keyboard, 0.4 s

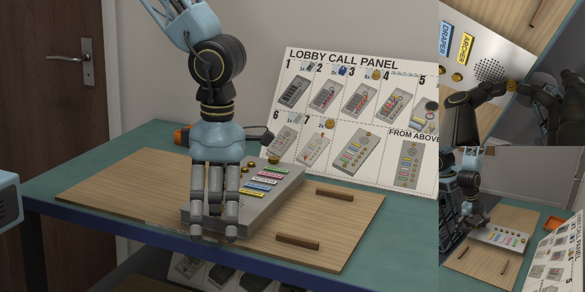R -2 500 1011, 0 100 0, -4 0 -100, 16, tips 0 -22 158, 30 103 172, 0 18 160, -30 104 172. Camera 557, 0 35 94, 100 -1 0

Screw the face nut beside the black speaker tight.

> e6 x15 thumb 0 3 -1 index 0 -3 1 middle 0 -3 -2 ring 0 -1 1
